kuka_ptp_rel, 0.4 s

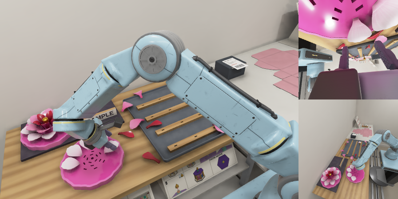R joints -32 52 20 84 -63 90 -44, 487 317 69, 0 -50 -86, 99 -9 5, 58. Torso joints 530. Base. Camera -27 386 615, 74 -32 -59, -45 -89 -8

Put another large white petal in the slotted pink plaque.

PTP_REL {A1 12.96, A2 -9.36, A3 5.57, A4 16.08, A5 4.37, A6 -14.72, A7 3.95}
